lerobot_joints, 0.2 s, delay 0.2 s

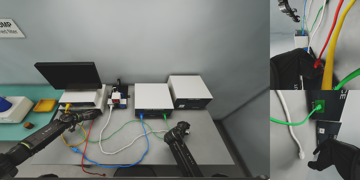R joints -17 12 -13 103 -52 -70 21, 359 -336 905, -12 -76 -64, 99 -15 0, 14, tips 13 21 105, 13 58 106, 5 36 62, -8 34 56, -18 33 50. L joints 11 51 -42 78 -56 27 33, 486 297 894, 71 0 -70, 0 100 1, 3, tips 17 -30 104, 14 -54 105, 5 -38 53, -9 -36 47, -18 -35 43. Torso joints 923. Base. Head 0 50. Camera 123 0 1590, 65 0 -76, 0 -100 0
{"right_j1.pos": -17.0, "right_j2.pos": 11.7, "right_j3.pos": -12.9, "right_j4.pos": 103.5, "right_j5.pos": -52.0, "right_j6.pos": -69.6, "right_j7.pos": 20.9, "right_grip.pos": 17, "right_thumb_x.pos": 12.9, "right_thumb_y.pos": 20.5, "right_thumb_z.pos": 104.9, "right_index_x.pos": 12.7, "right_index_y.pos": 57.7, "right_index_z.pos": 105.6, "right_middle_x.pos": 5.0, "right_middle_y.pos": 36.3, "right_middle_z.pos": 62.4, "right_ring_x.pos": -8.3, "right_ring_y.pos": 33.6, "right_ring_z.pos": 55.8, "right_little_x.pos": -18.1, "right_little_y.pos": 33.1, "right_little_z.pos": 50.5, "left_j1.pos": 10.9, "left_j2.pos": 51.4, "left_j3.pos": -41.6, "left_j4.pos": 77.8, "left_j5.pos": -56.0, "left_j6.pos": 26.5, "left_j7.pos": 33.3, "left_grip.pos": 4, "left_thumb_x.pos": 17.3, "left_thumb_y.pos": -30.0, "left_thumb_z.pos": 103.5, "left_index_x.pos": 13.6, "left_index_y.pos": -54.0, "left_index_z.pos": 105.5, "left_middle_x.pos": 5.2, "left_middle_y.pos": -37.6, "left_middle_z.pos": 52.7, "left_ring_x.pos": -8.7, "left_ring_y.pos": -36.3, "left_ring_z.pos": 46.7, "left_little_x.pos": -18.3, "left_little_y.pos": -34.7, "left_little_z.pos": 43.0, "t1.pos": 922.9, "forward.pos": 0.0, "left.pos": 0.0, "turn_left.pos": 0.0, "pan.pos": 0.0, "tilt.pos": 49.8}

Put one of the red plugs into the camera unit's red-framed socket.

{"right_j1.pos": -16.9, "right_j2.pos": 11.7, "right_j3.pos": -12.9, "right_j4.pos": 103.3, "right_j5.pos": -52.0, "right_j6.pos": -69.6, "right_j7.pos": 20.9, "right_grip.pos": 18, "right_thumb_x.pos": 13.0, "right_thumb_y.pos": 20.3, "right_thumb_z.pos": 104.9, "right_index_x.pos": 13.0, "right_index_y.pos": 58.3, "right_index_z.pos": 105.9, "right_middle_x.pos": 4.9, "right_middle_y.pos": 36.4, "right_middle_z.pos": 62.5, "right_ring_x.pos": -8.1, "right_ring_y.pos": 33.5, "right_ring_z.pos": 55.3, "right_little_x.pos": -17.9, "right_little_y.pos": 33.1, "right_little_z.pos": 50.1, "left_j1.pos": 9.9, "left_j2.pos": 51.7, "left_j3.pos": -41.0, "left_j4.pos": 78.8, "left_j5.pos": -55.7, "left_j6.pos": 25.3, "left_j7.pos": 33.0, "left_grip.pos": 0, "left_thumb_x.pos": 16.3, "left_thumb_y.pos": -56.0, "left_thumb_z.pos": 90.5, "left_index_x.pos": 18.6, "left_index_y.pos": -24.0, "left_index_z.pos": 90.5, "left_middle_x.pos": 5.2, "left_middle_y.pos": -37.1, "left_middle_z.pos": 53.2, "left_ring_x.pos": -8.9, "left_ring_y.pos": -36.6, "left_ring_z.pos": 46.4, "left_little_x.pos": -17.8, "left_little_y.pos": -34.4, "left_little_z.pos": 43.5, "t1.pos": 922.8, "forward.pos": 0.0, "left.pos": 0.0, "turn_left.pos": 0.0, "pan.pos": 0.0, "tilt.pos": 49.8}
